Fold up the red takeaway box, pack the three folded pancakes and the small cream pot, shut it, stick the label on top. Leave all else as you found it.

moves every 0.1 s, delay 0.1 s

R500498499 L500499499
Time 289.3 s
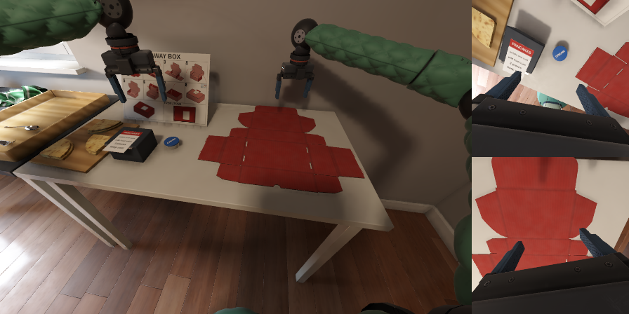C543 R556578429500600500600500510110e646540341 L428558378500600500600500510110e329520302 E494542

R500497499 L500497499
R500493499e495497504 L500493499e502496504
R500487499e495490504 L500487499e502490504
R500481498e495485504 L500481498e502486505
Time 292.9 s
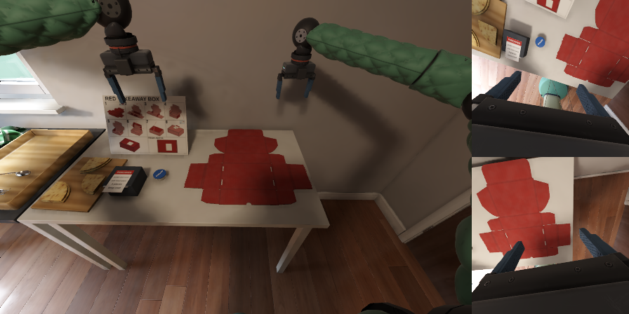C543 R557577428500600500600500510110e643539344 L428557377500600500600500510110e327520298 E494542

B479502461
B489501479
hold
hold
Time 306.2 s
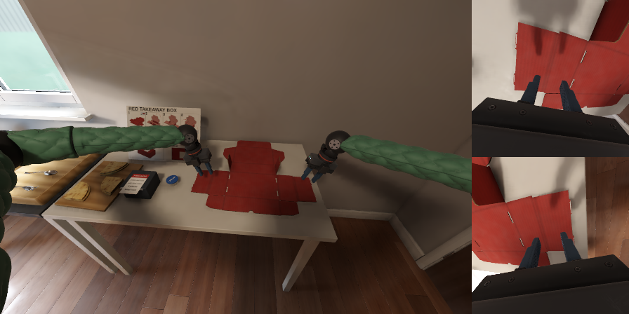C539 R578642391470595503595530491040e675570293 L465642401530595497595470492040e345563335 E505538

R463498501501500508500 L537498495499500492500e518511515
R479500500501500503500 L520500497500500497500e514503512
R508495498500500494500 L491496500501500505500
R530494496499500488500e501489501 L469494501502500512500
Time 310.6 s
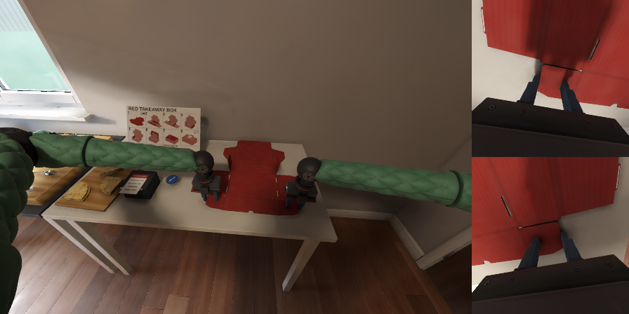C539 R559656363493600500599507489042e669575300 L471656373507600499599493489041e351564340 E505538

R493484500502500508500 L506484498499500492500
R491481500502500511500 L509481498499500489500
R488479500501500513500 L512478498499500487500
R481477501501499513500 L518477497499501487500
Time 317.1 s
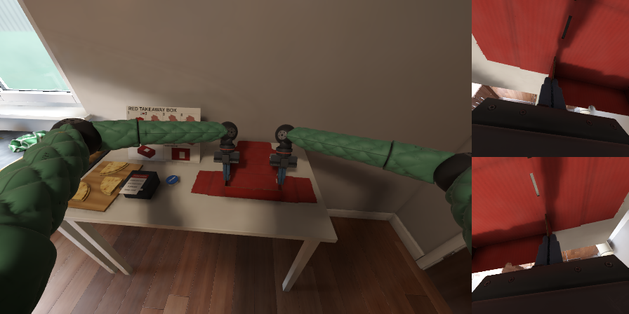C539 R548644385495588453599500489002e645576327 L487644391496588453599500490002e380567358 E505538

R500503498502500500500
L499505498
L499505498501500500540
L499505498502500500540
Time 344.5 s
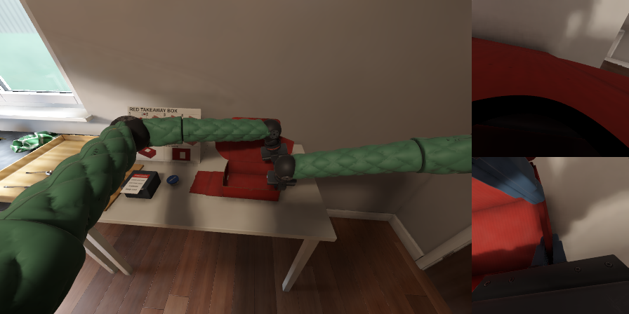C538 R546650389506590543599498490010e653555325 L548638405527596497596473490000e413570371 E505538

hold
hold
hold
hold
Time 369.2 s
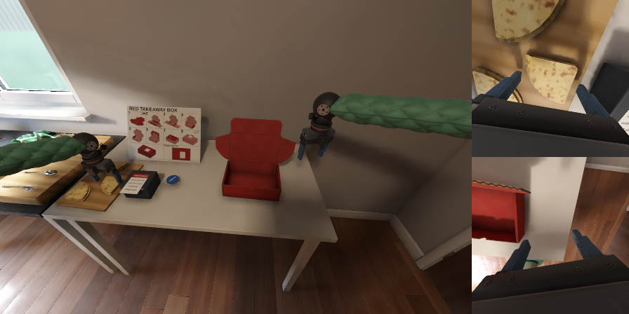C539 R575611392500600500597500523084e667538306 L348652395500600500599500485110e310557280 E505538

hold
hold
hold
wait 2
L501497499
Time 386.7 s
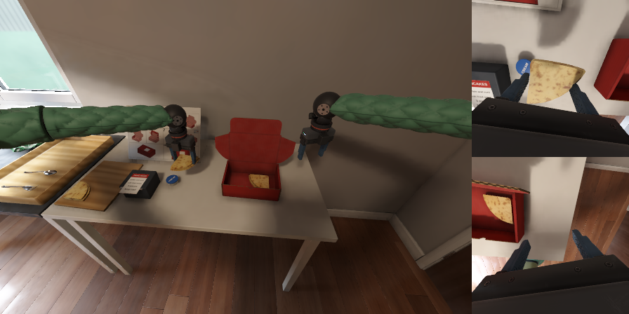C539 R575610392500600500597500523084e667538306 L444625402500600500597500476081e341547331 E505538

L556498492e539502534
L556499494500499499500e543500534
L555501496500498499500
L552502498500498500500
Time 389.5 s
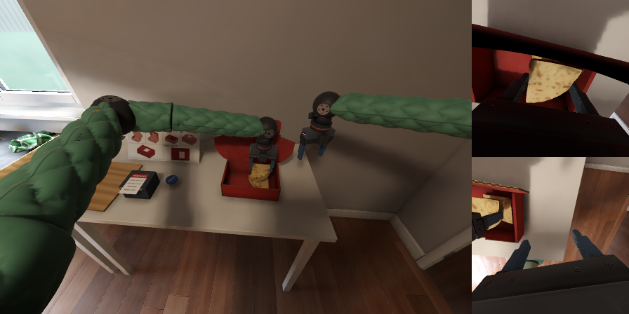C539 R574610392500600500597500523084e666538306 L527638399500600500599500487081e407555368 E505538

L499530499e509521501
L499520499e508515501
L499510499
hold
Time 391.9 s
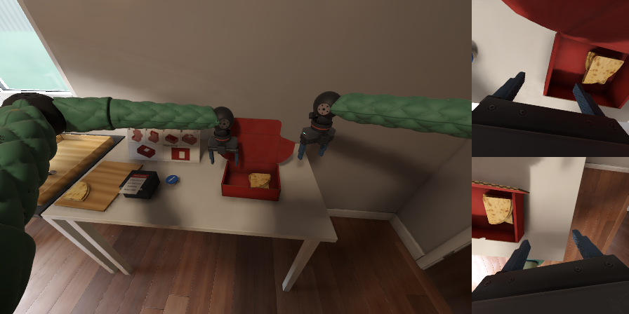C539 R574610392500600500597500523084e666538305 L482625398500600501599500487096e366547351 E505538

L437497496e459504469
L437499495e462504468
L438499494e463503466
L440500493e465504465
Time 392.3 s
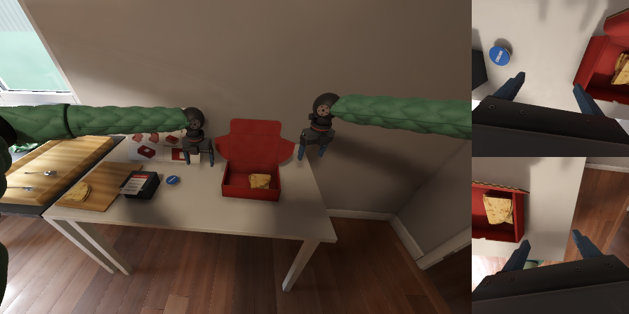C539 R575611392500600500597500523084e667538306 L455625397501600500599500487096e346548336 E505538

L441501492e468505465
L441502492e470506464
L439501493e473505464
L439501493499501501500e474506463
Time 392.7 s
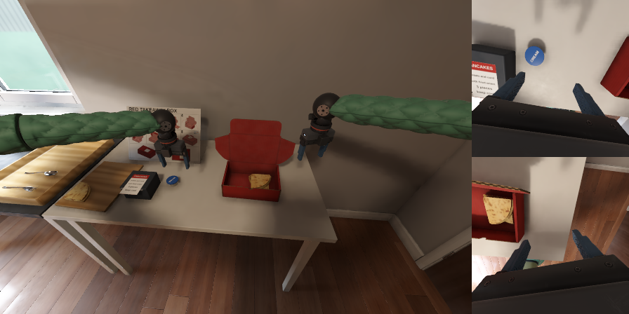C539 R575611392500600500597500523084e667539306 L429626394501600501599499487096e330549318 E505538

L441501492e477505464
L441501492e479505464
L440500493e481505465
L440501492e484505467
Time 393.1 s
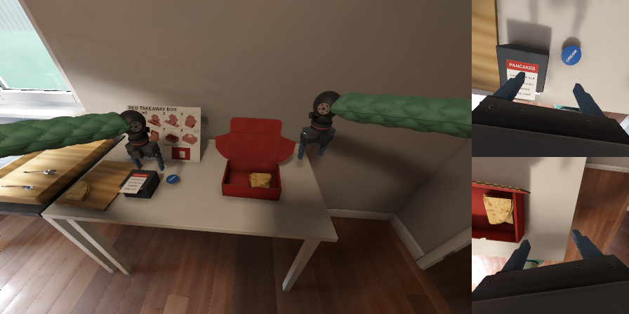C539 R575610392500600500597500523084e667538306 L403626392500600500599500486096e318549299 E505538

L441501492e486503468
L441502492e489504471
L440501493
L441500493
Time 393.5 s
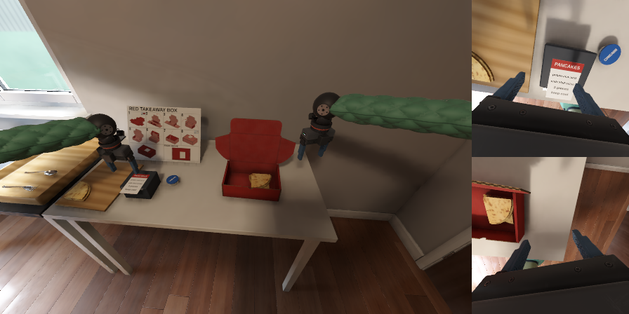C539 R575611392500600500597500523084e667538306 L376628389500600500599500486096e310552282 E505538

L441500492
L442501492
L440502492
L442506493501501500500
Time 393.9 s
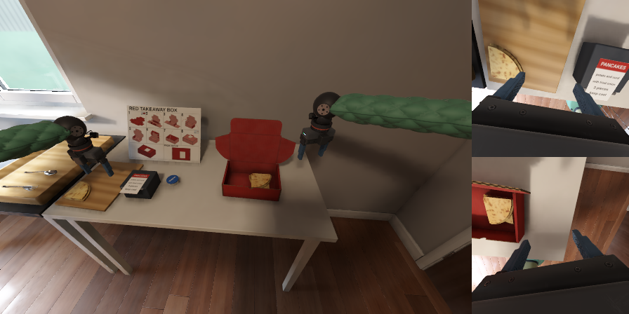C539 R575610392500600500597500523084e667538306 L350629386500600500599500486096e306554268 E505538

L446511493
L451518493500500501500
L459521494
L478513496
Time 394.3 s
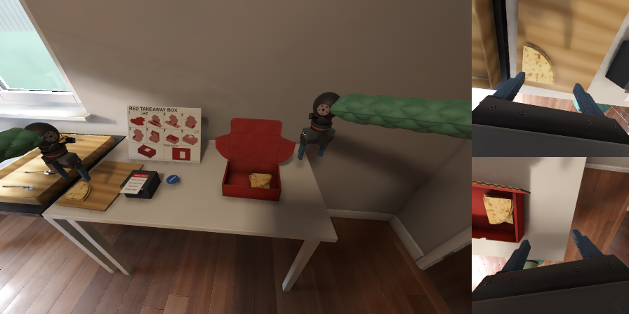C539 R575610392500600500597500523084e667539307 L326635384501600500599499485096e305556260 E505538

L493503498
hold
hold
hold
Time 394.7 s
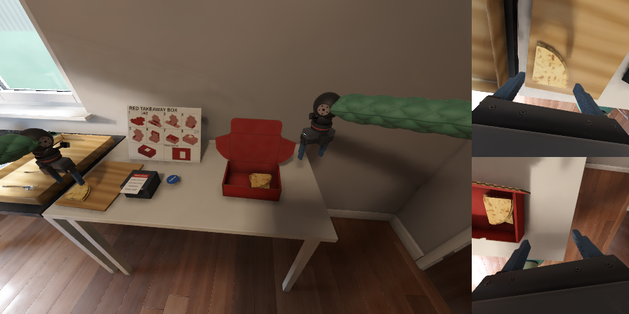C539 R575611392500600500597500523084e667539306 L320639383500600500599500485096e305556259 E505538

hold
L502498499
hold
L502497499
hold
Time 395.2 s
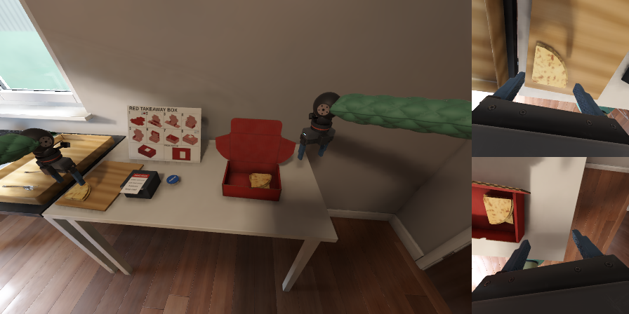C539 R575610392500600500597500523084e667538306 L320639383500600500599500485096e305556259 E505538

hold
hold
L501510498500499500514
L502521497500498500500
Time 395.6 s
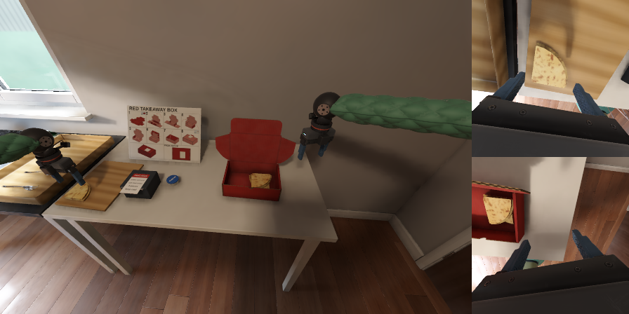C539 R575610392500600500597500523084e667539306 L320639383500600500599500485096e305556259 E505538

L502525497500498500500
L502521498501498500500
L501520498
L501516499
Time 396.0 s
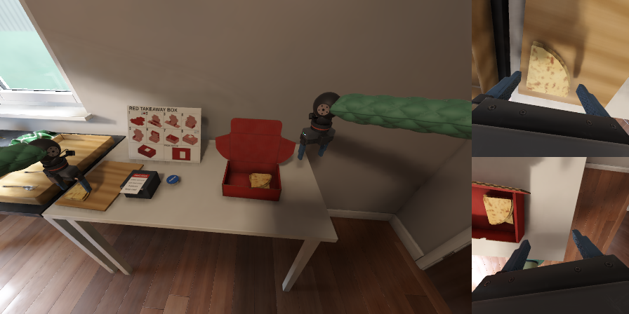C539 R575610392500600500597500523084e667538306 L321650382500600500599500488110e305557261 E505538

L501509499
hold
hold
hold
hold
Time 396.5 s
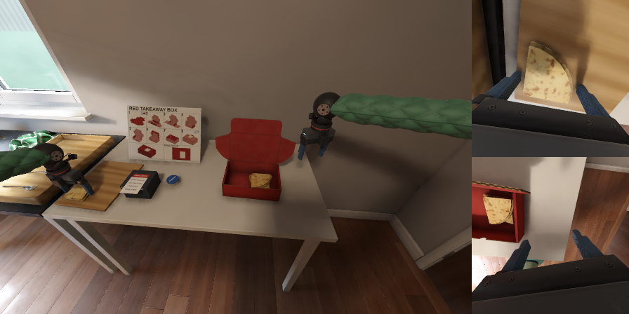C539 R575610392500600500597500523084e667538306 L321654382500600500599500488110e305557262 E505538

L501498499500500500469
hold
hold
hold
hold
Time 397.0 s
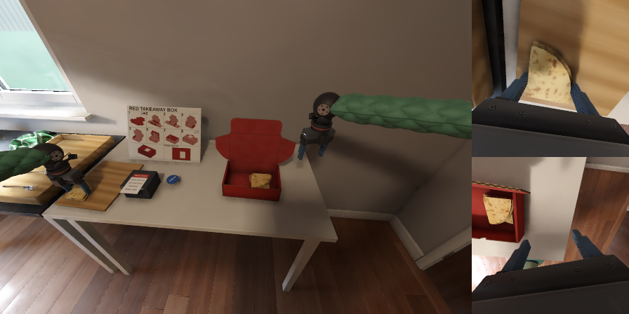C539 R575610392500600500597500523084e667538306 L321654382500600500599500488081e305557262 E505538

hold
L501496499
L501478499
L503458499
L512449500
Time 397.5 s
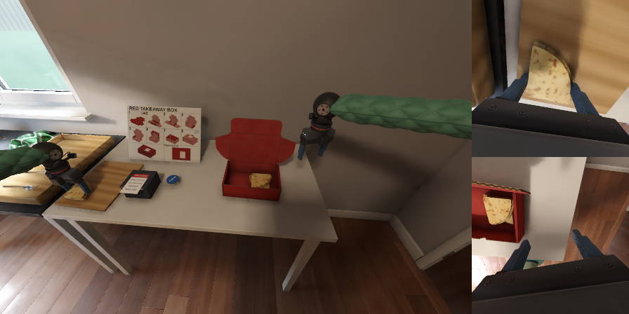C539 R575611392500600500597500523084e667538306 L321651382500600500599500488081e305557261 E505538

L519452499
L514471500
hold
hold
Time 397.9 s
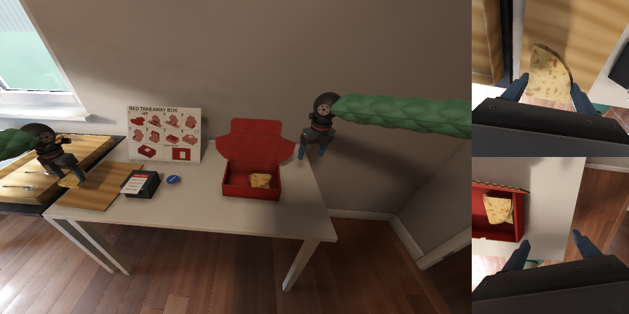C539 R575610393500600500597500523084e667539307 L326633382500600501599500488081e304556259 E505538

L500499499
hold
L505496499
L527495502500501500500
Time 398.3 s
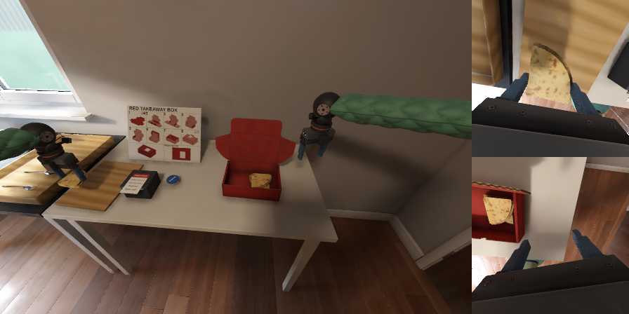C539 R575610392500600500597500523084e667538306 L326633382500600500599500488081e305555258 E505538

L550495505500502500500
L560495506500502500500
L560494506500502500500
L561494507500502500500
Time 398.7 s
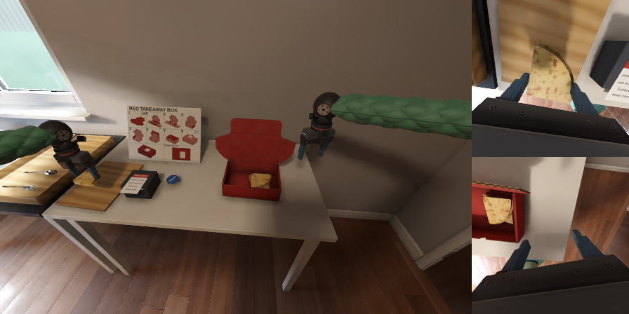C539 R575611393500600500597500523084e667539306 L343632384500600500599500486081e306556265 E505538

L560494506500502500500
L561494506500502500500e511499540
L560494506500502500500e513498541
L561493506500502500500e515498543
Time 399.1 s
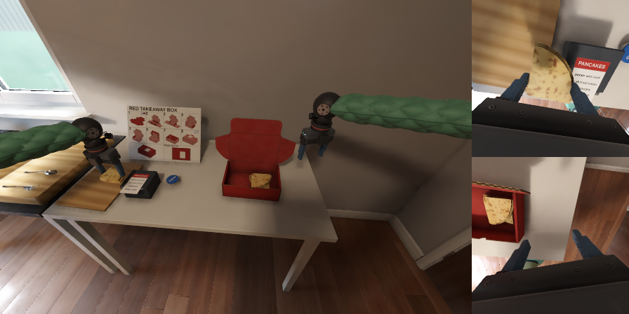C539 R575611392500600500597500523084e667538306 L370630388500600500599500483081e309556277 E505538

L562494506500502500500
L560494506500502499500
L562495506500502499500
L560494506500502500500
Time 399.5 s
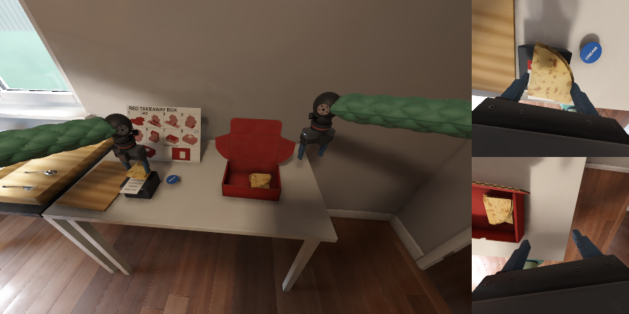C539 R575610392500600500597500523084e667538306 L396628391500600500598500480081e315556294 E505538

L561494506500502500500e528499549
L560494506500502499500e531499548
L560493507500502499500e534501548
L561494506500502500500e536500548
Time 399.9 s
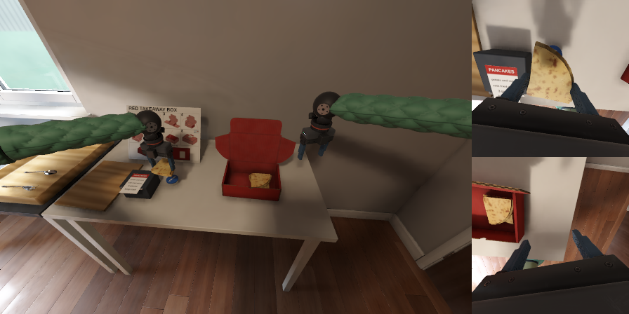C539 R575610392500600500597500523084e667538306 L422627394500600500597500477081e326555313 E505538

L561495506501502500500e538501546
L561495505501502500500e541501545
L561495504
L559498502
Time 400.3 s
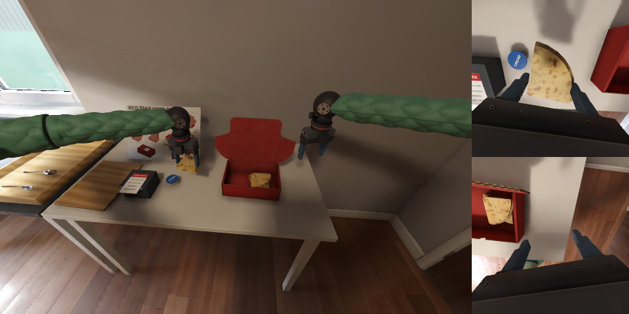C539 R575610392500600500597500523084e667538306 L449625396500600500597500475081e341554331 E505538

L556500500500499499500
L554500499500498499500e543504533
L553502497500498500500e546504532
L552503496500497500500e545506529
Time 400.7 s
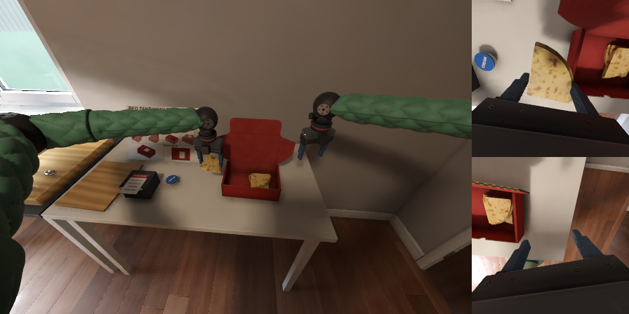C539 R574611392500600500597500523084e666538305 L474625397500600500597500476081e358556346 E505538

L551504495500497499500e544507526
L550504496501497500500e547508525
L550503496501497500500e548508523
L551504495500497499500e549509521
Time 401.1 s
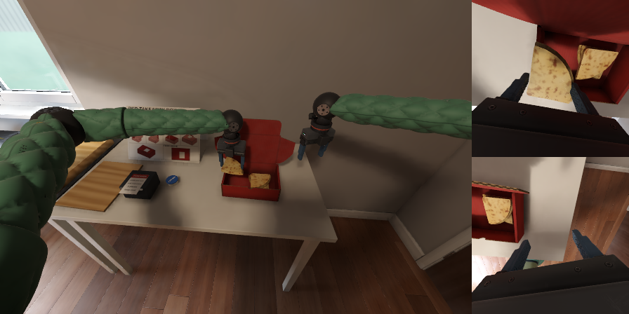C539 R574611392500600500597500523084e666538305 L497627396500600500598500480081e377557358 E505538

L550503495500497499500e550509519
L550504495500497500500e550510517
L547503496501497500500e546507514
L529501497
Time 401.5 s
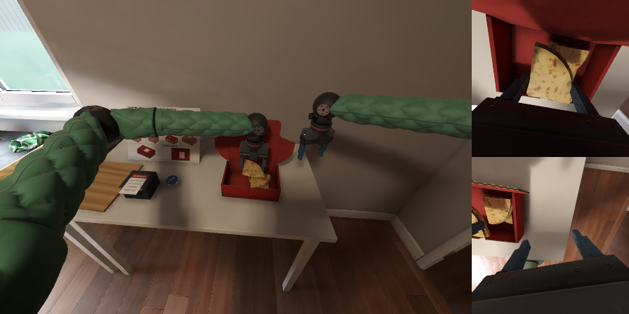C539 R574611391500600500597500523084e666538305 L519630394500600499599500485081e397560365 E505538

L509499499
L498497499500500499500
hold
L499498499
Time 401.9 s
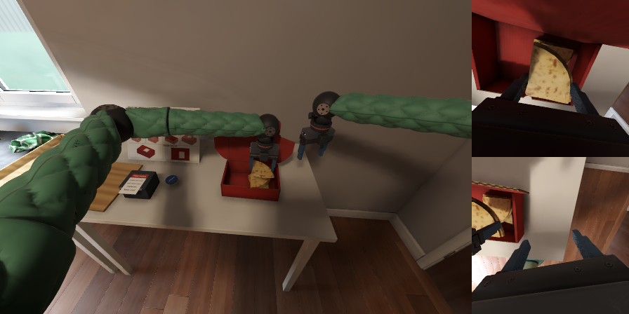C539 R574610391500600500597500523084e665538306 L526631393500600500599500487081e403560367 E505538

hold
L500501499
L499514499
L498527499
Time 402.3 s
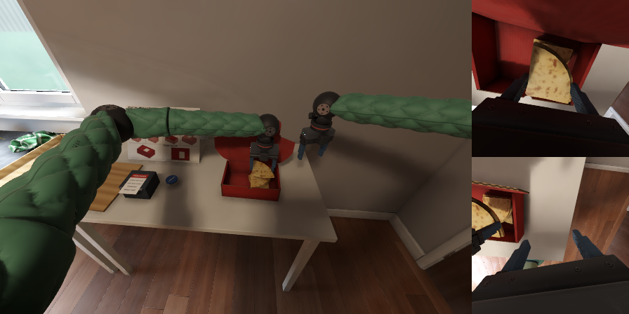C539 R574610392500600500597500523084e666538305 L527631393500600500599500486081e404560367 E505538

L498534499
L499532500e507519500
L499524499e507515500
L499516499e506512500
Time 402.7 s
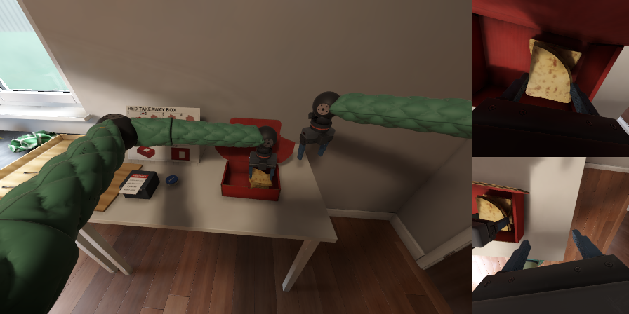C539 R574610392500600500597500523084e666538305 L526644394500600500599500486081e405568367 E505538

L499506499
hold
hold
hold
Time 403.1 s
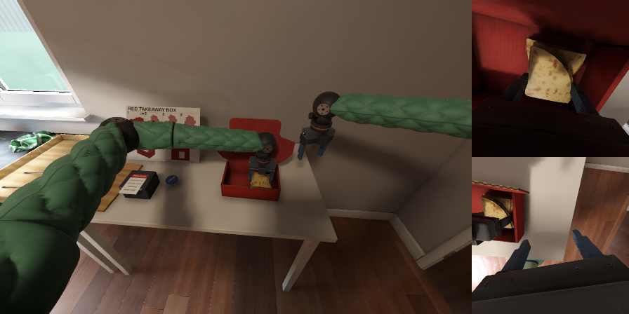C539 R574610392500600500597500523084e666538306 L526649394500600500599500486081e405570367 E505538

L499500499500500500515
hold
hold
hold
hold
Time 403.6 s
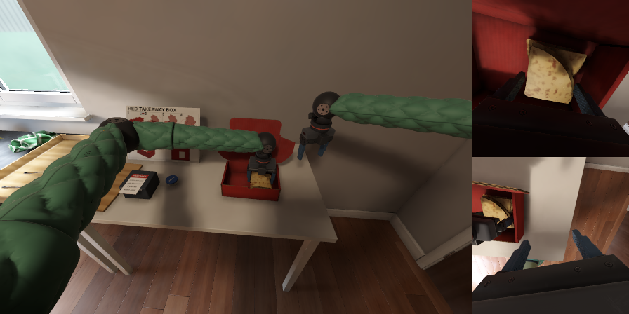C539 R574611392500600500597500523084e666538306 L526650393500600500599500486096e405570367 E505538

hold
L499486499
L499465499
L494451500e496479501
L485450500e489476499
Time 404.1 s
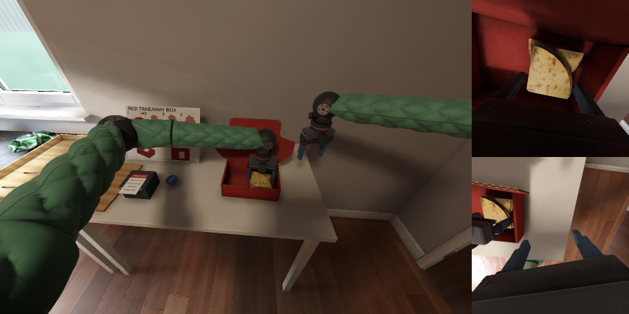C539 R574611391500600500597500523084e666538305 L526643393500600500599500486096e404567367 E505538

L470463501e476483494
L452479503e461491488
L440490504e453498483
L438495503e451500480
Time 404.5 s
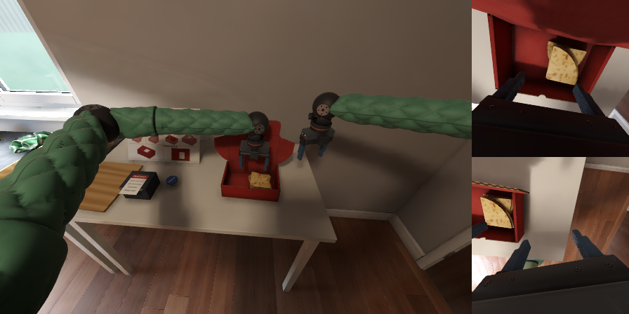C539 R574611392500600500597500523084e665538306 L514628395500600500599500486096e391558364 E505538

L439495503e453499478
L438496503e455501476
L439494503e456500474
Re496504506 L439496502e459500473
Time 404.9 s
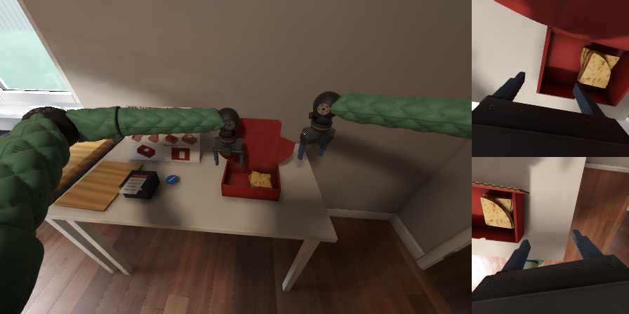C539 R574611392500600500597500523084e666538305 L487626396500600500599500486096e369557353 E505538

L437498503e458501470
L438499504e462502470
L438503503e465501470
L439506503
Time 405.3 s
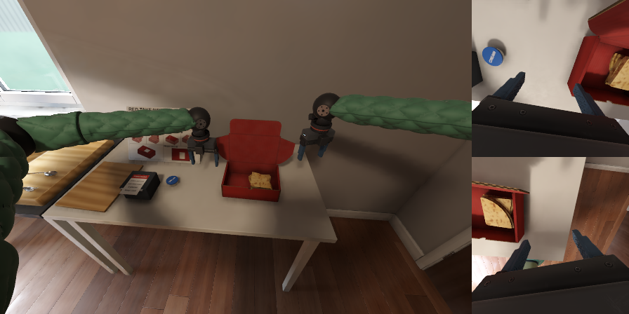C539 R574611392500600500597500523084e666539306 L460626398500600500599500486096e349557339 E505538

L441508503
L443512503
L449518502e481507477
L455523502e485507481
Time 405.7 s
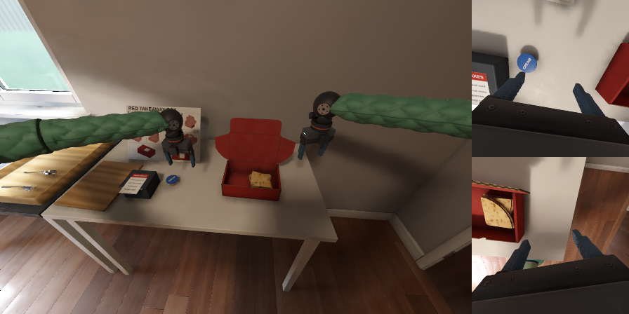C539 R575610392500600500597500523084e667538306 L435629400500600500599500486096e334557324 E505538

L467519501e492506489
L486510500
hold
hold
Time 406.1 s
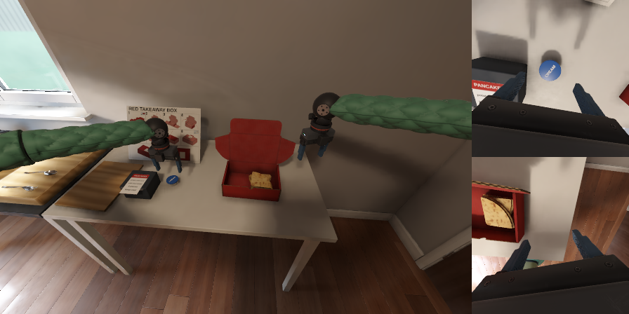C539 R575611392500600500597500523084e667539306 L421638401501600500599499486096e329560316 E505538

hold
hold
L500511498500500500484
L501523498
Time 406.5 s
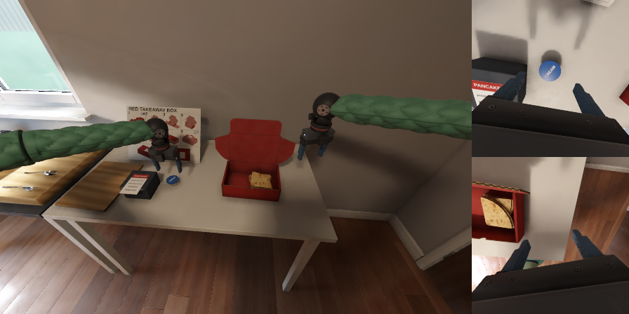C539 R575611392500600500597500523084e667539306 L421638401500600500599500486096e329560316 E505538

L501527499
L501525499
L501523498e507507509
L500518499e506505508
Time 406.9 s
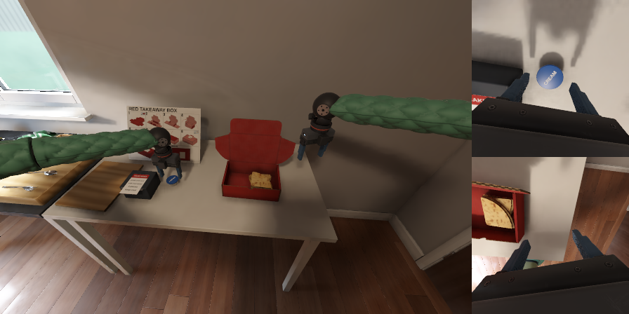C539 R575611392500600500597500523084e667539306 L421649401500600499599500486080e330564318 E505538

L500509499e505505506
Le505503506
hold
hold
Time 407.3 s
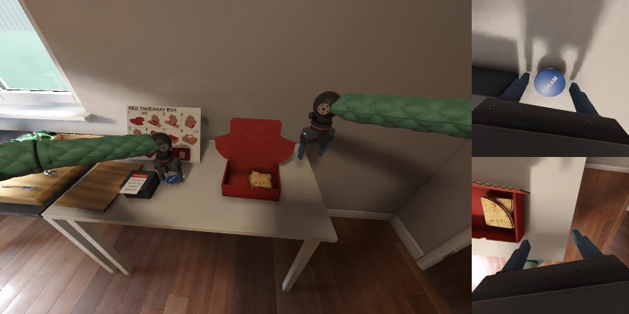C539 R575610392500600500597500523084e667538306 L421654401500600500599500486080e330564318 E505538

L501498499500500500474
hold
hold
hold
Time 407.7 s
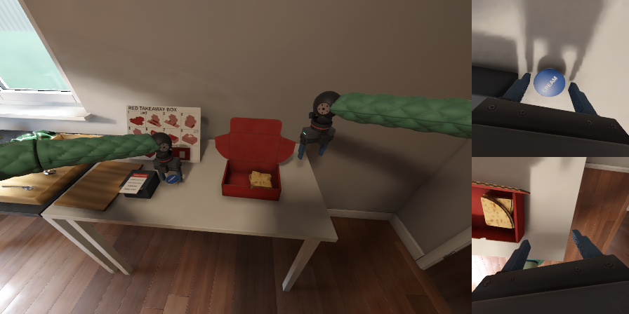C539 R575610392500600500597500523084e667538306 L421654401500600500599500486065e330564318 E505538

hold
hold
L500495499
L501477499
L503458499
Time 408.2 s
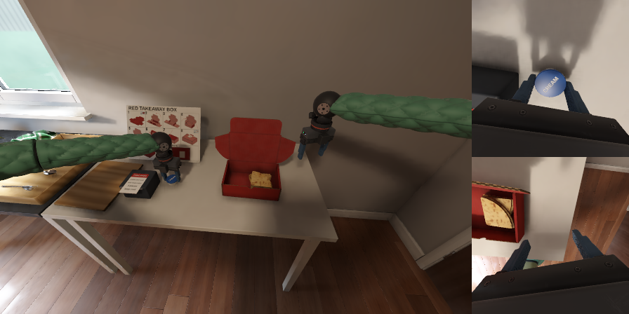C539 R575610392500600500597500523084e667538306 L421652400500600499599500486057e330564318 E505538

L511449499
L518453497
L515470498
hold
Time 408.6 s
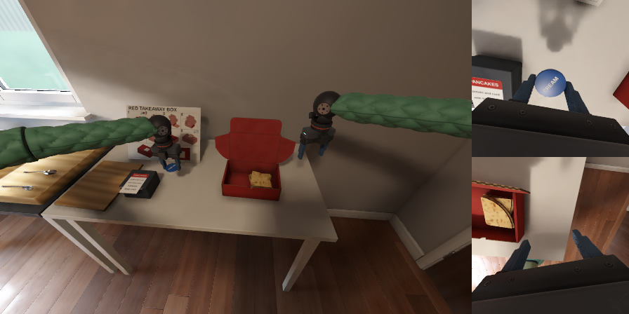C539 R575610392500600500597500523084e667538306 L426633400500600500599500486057e330559319 E505538

hold
hold
hold
hold
